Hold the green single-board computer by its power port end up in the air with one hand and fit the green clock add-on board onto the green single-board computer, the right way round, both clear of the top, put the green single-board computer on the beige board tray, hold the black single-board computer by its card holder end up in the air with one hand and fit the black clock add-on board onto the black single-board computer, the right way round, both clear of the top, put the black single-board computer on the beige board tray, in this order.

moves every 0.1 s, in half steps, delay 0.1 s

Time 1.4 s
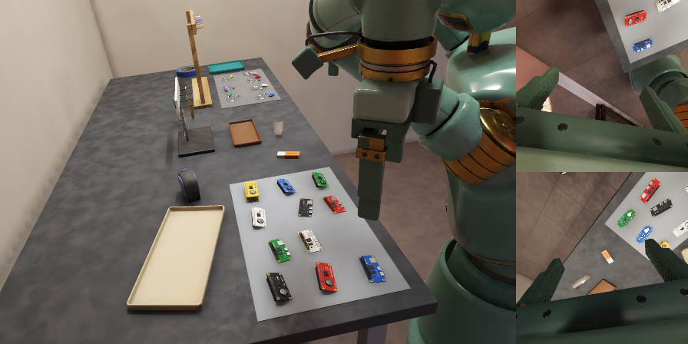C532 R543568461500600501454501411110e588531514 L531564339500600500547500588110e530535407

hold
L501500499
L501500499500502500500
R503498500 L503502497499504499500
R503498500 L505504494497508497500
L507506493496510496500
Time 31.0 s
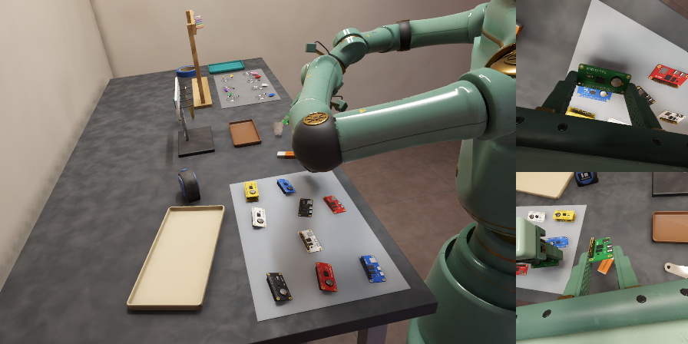C532 R518602486430562465454500589030e608577555 L518623449484598487543496410063e520572384

L469494507500466486500
L468490508500466486500
L471492508501466484500
L471492508501468484500
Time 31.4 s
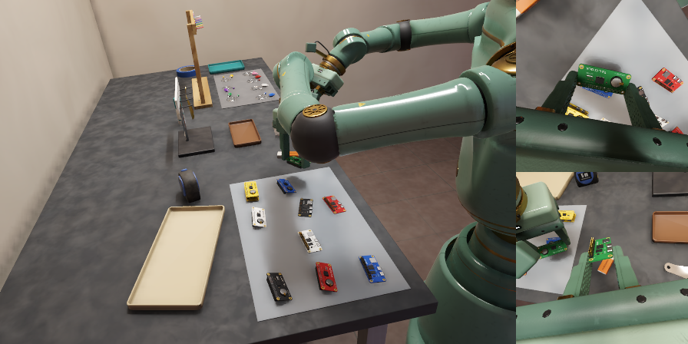C532 R518602486430562465454500589030e608577555 L511622450499599485564489424063e520570387

L469492509500468486500
L471492511500466486500
L472490512500466486500
L481484515501466487500
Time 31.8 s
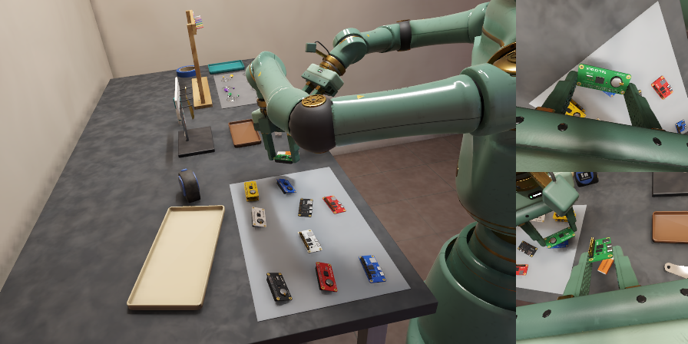C532 R518602486430562465455500589030e608577555 L505620453514598486580480443063e520568392

L491480519501466487500
L502474524500466486500
L508470527500468486500
L511468529501466484500
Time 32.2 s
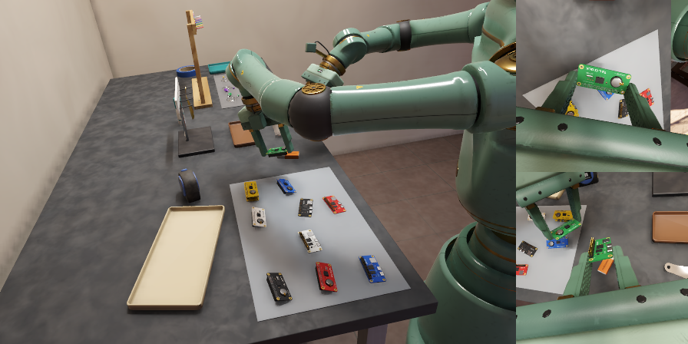C532 R518602486430562465454500589030e608577555 L502616457528596492589471465063e520565397

L509468528501466484500
L509468528501466484500
L508468529500466486500
L509468531501466484500
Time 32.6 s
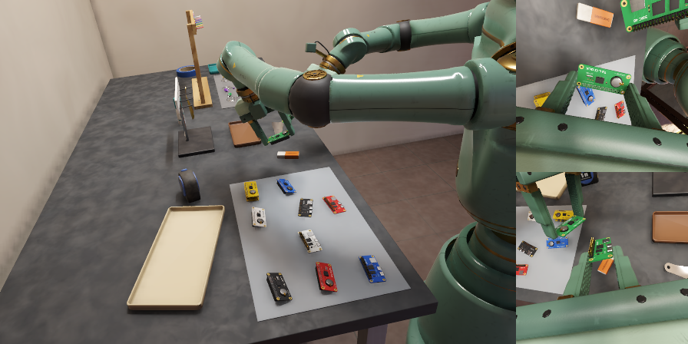C532 R518602486430562465454500589030e608577555 L504610463540592501591461488063e521561401

L509468531501468484500e503498514
L508468529501468484500e503504514
L509468531501466484500e502506510
L508468532500466486500e503510508
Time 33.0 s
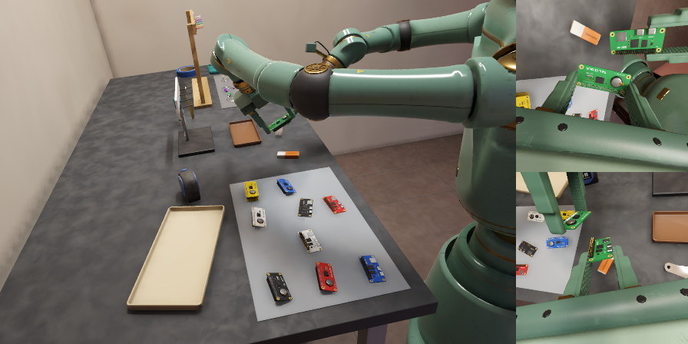C532 R518602486430562465454500589030e608577555 L506603470549587513586450510063e522560405

L507470531500466486500e502514507
L507474528500468486500e502514504
L511480527501474487500e503516500
L518500522501484493500
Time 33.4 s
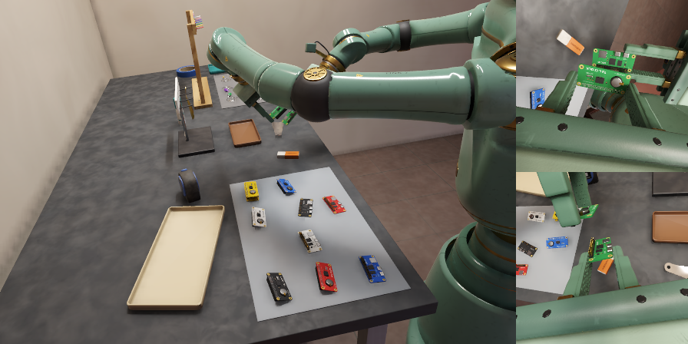C532 R518602486430562465454500589030e608577555 L507597477553581525575441531063e522562406

L522518518500492497500
L520522511501496499500
L514516505
L507508501
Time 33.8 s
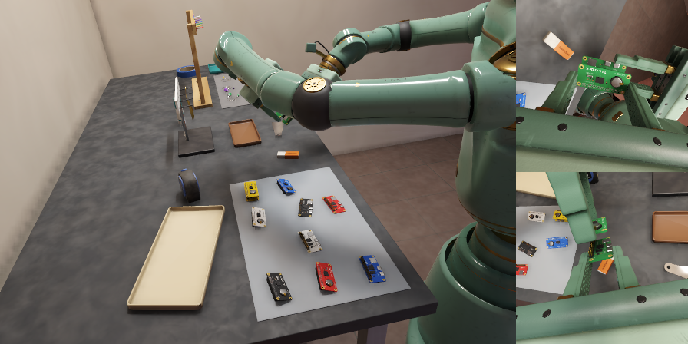C532 R518603486430562465454500589030e608577555 L511599481554579530570439537063e522566405

hold
hold
L503500500
L503502500
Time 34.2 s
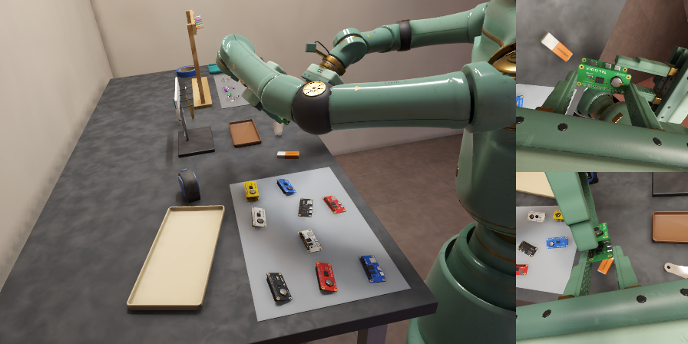C532 R518602486430562465454500589030e608577555 L512600481554579530569438537063e522567405

L503504500
L504504501
L504504501
L506504503
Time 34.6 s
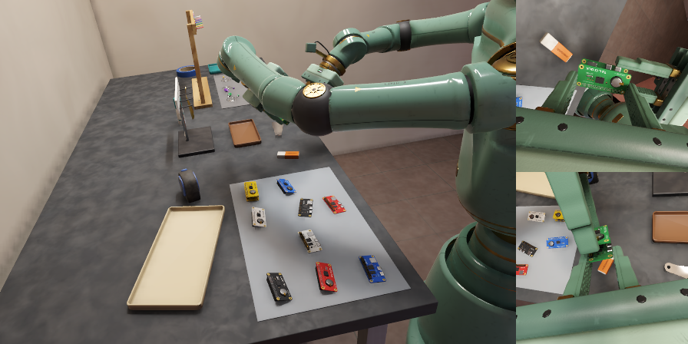C532 R518603486430562465454500589030e608577555 L512601482554579530570438537063e522568405

L506504503
L507504501
hold
L504504501
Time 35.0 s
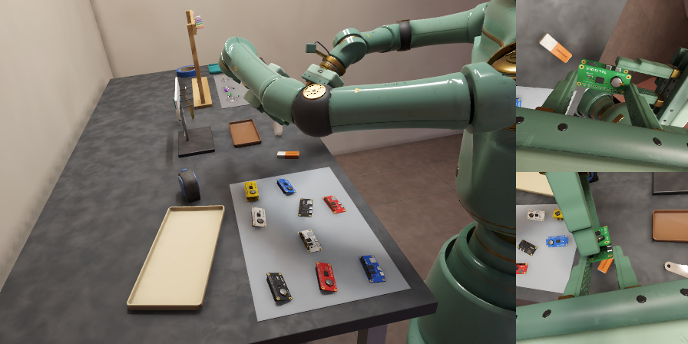C532 R518603486431563464454500589030e608577555 L513602482553579530570438537063e522569405

hold
hold
L504502501500500500524
hold
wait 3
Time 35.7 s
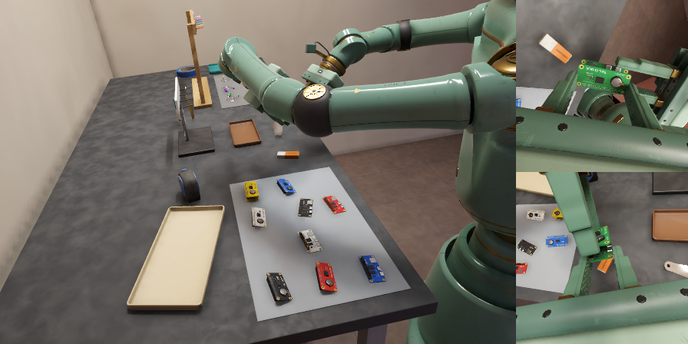C532 R518603486431563465454500589030e608577555 L513602482554579531570438537063e522569405

hold
R500498500499498501500 L501496499
R499490501496494504500 L497486497501496493500
R499482504492490509500 L491476497505490486500
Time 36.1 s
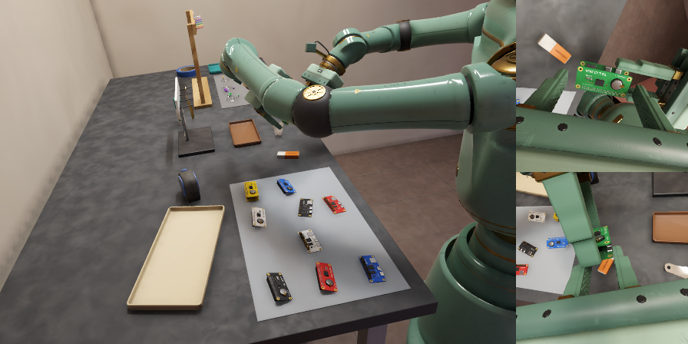C532 R518602486430562464454500589030e608577555 L513602482554579530570438537087e522569405

R495474506489486512500 L489468498509484478500
R492468509486482515500 L489462498511482474500e500514492
R490466507483482515500 L489462498512482473500e503524491
R489466509482482516500 L490464499513480474500e501528484
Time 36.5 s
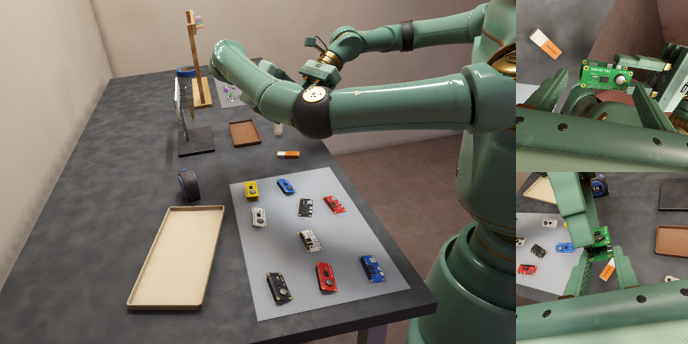C532 R517597487430553452445502583030e612579557 L511596482561568541555427539087e522570403

R489466509484482517500 L492464500516480477500e502532477
R489468509485482516500 L493464499519480477500e503536476
R489468509485482516500 L493466499519478477500e506542473
R489466506485482516500 L494466500519478480500e508546474
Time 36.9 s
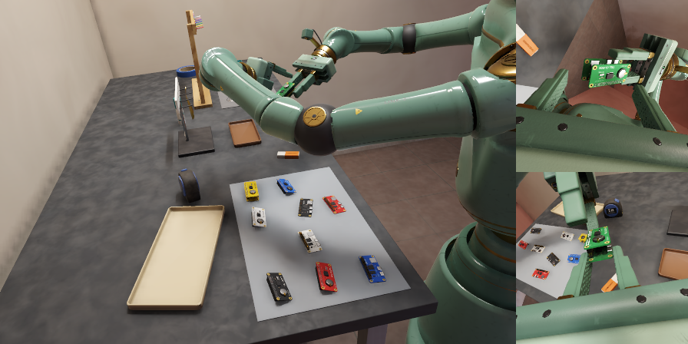C532 R514591489433539437433505574030e614581558 L509588482565550557535414537087e522576399

R489466506485480516500 L497466500522480479500
R489468506485480516500 L497466500523480481500
R489468506482482516500 L497466503524480484500
R489466506484482517500 L499466504525480485500
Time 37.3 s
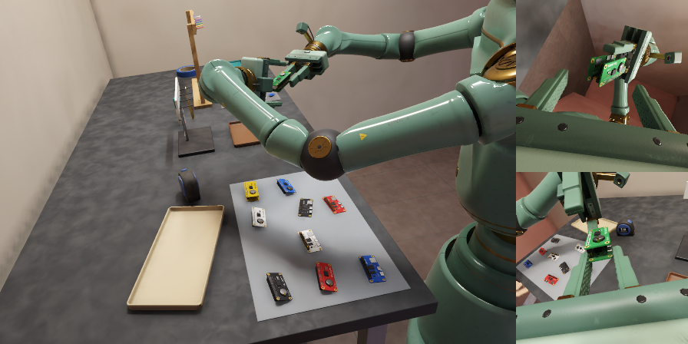C532 R512584491439523424423504563030e612587554 L507581482560530574516405526087e524586393

R489468506485482516500 L500468506528480488500
R490468505486482515500 L500468506528480488500
R492472503488484513500 L502472507524484489500
R493478502489488512500 L503476508520488494500
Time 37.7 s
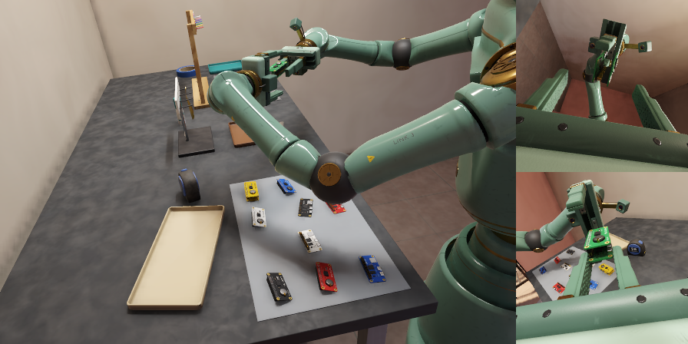C532 R509577492449507414414502551030e607590549 L507574483550509586504400509087e528595388

R496488502 L503486506511494497500
hold
R501498499500500500500
hold
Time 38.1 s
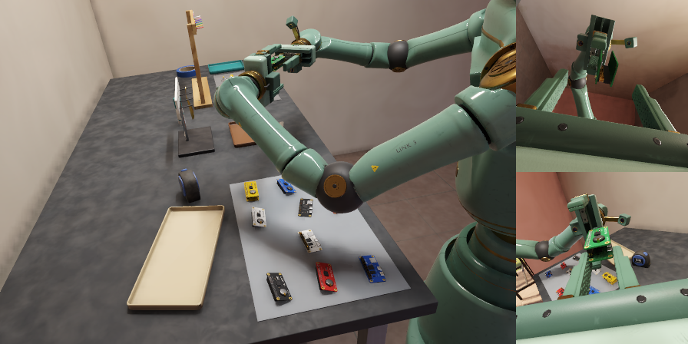C532 R508574493454500411411500546030e604590546 L507571484545500589500400500087e530599388

hold
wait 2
L501500501
hold
L503498500
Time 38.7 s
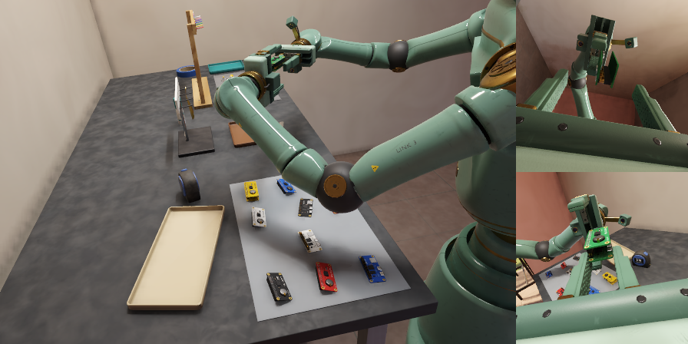C532 R508574492454500411411500546030e604590546 L507571485545500589500400500087e530599388

hold
hold
L503500506500500500460
L506500514500500500460
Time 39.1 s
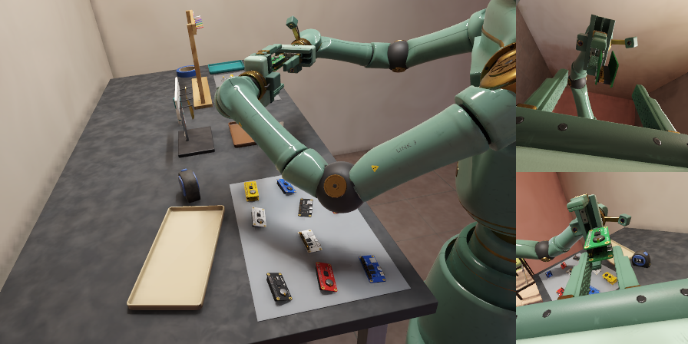C532 R508574492454500411411500546030e604590546 L507571485545500589500400500087e530599388

L511500521500500500460
L512500522500500500483
L511500521
L508500515
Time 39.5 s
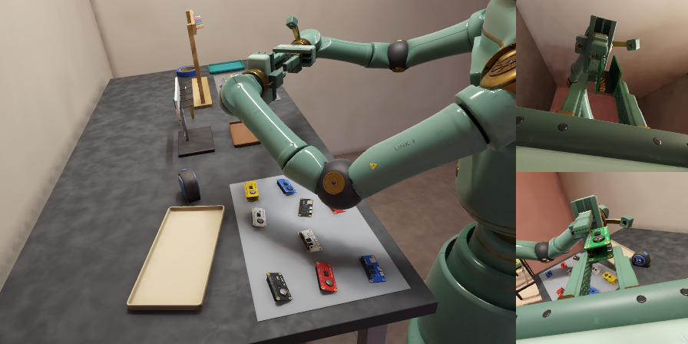C532 R508574493454500411411500546030e604590546 L509572489546500589500400500037e530599391

L503500508
L501498501
hold
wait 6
L501500499499500499463
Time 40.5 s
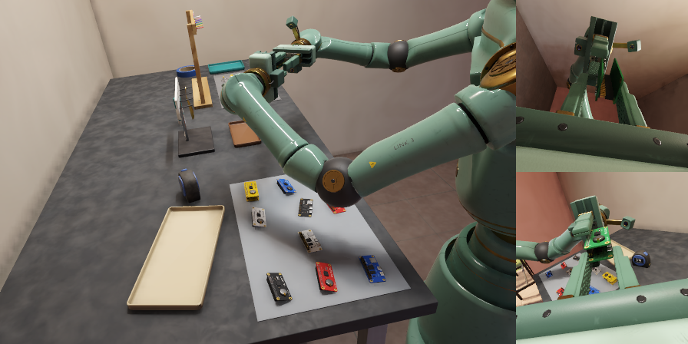C532 R508574493454500411411500546030e604590546 L510572491545500589500400500037e530599392

hold
L500504500500500500500
hold
hold
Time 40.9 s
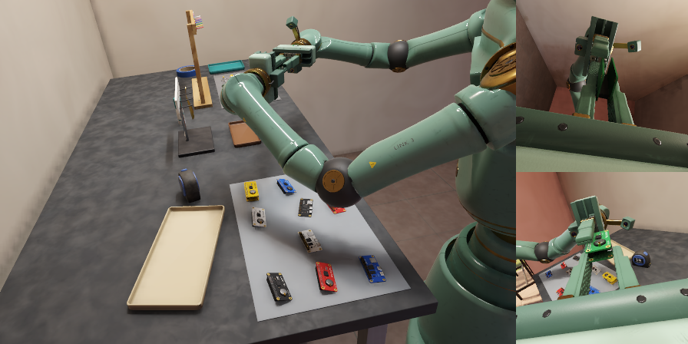C532 R508574493453500411411500547030e604590546 L510572491546500589499400500016e530599392

L501500499
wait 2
L500500500500500500540
L500500500500500500540
L501500499500500500540
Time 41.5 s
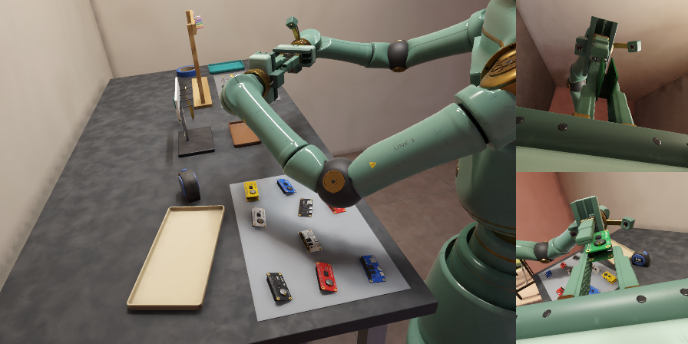C532 R508574493453501411411500547030e604590546 L509572491546500589499400500021e531599392

L503498500500500500536
hold
hold
hold
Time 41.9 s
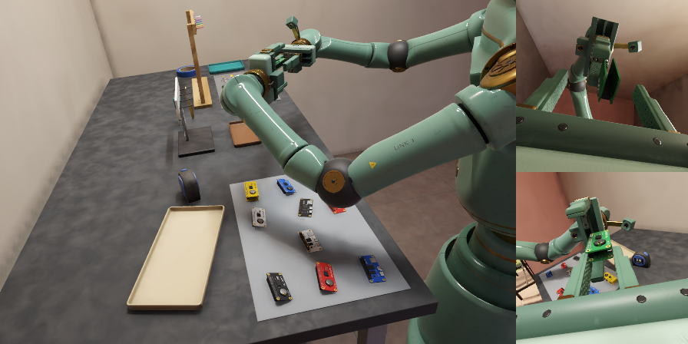C532 R508574493454500411411500546030e604590546 L509572491546500589499400500088e531599392

R503502500503502497500 L500500494496502504500
R504506498507508493500 L497504489489506509500
R507508496512514490500 L497508486482508513500
R510512495517518485500 L497510486477510519500
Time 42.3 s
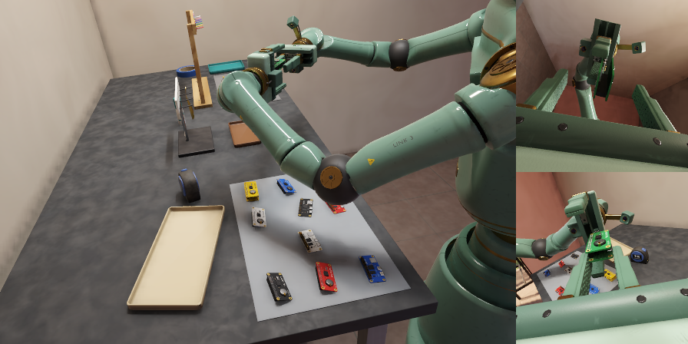C532 R508575492450505413413502550030e605590547 L509573489548506588503400506088e529597392

R513514495518522484500 L497510486474512522500
R511514497518522484500 L497512489475512523500
R510514495516520483500 L497512492477512525500
R510514493518520481500 L497512492478512526500
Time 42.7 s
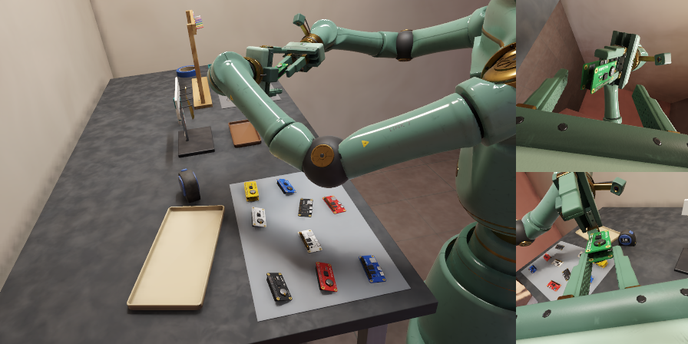C532 R510578491439523424423504564030e610585554 L508576487552530580521405522088e525587392

R510514493518522481500 L498514493480512528500
R510514493516522483500 L498514496482510527500
R508514494516520483500 L500516497484510529500
R508514494518520481500 L500518497484510532500
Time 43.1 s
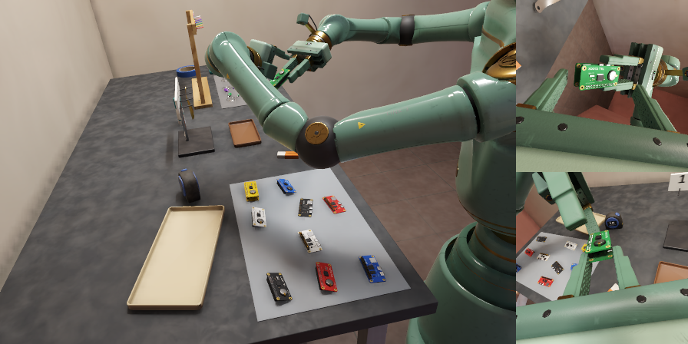C532 R512582490432540439435504576030e612574558 L507579485550551570541415533088e522579395

R510514493518522481500 L500520500487510532500
R508514491519522482500 L501522501488510533500
R507512493517520485500 L503522503491508530500
R505510494512516487500 L504520504494506524500
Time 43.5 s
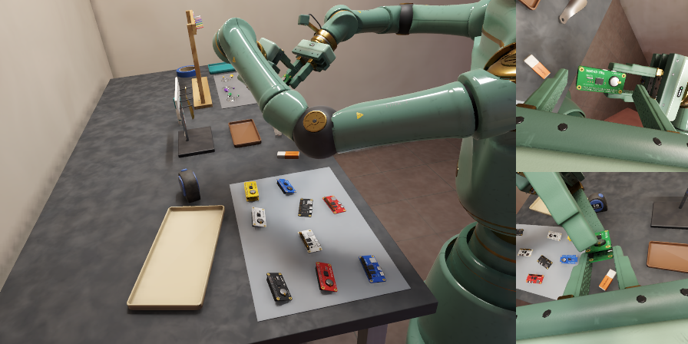C532 R513585488429556456448501585030e608565558 L507584486540569560563431537088e522575397

R504506498508510491500 L504514504496504516500
hold
R501500499
R501500499500500500500
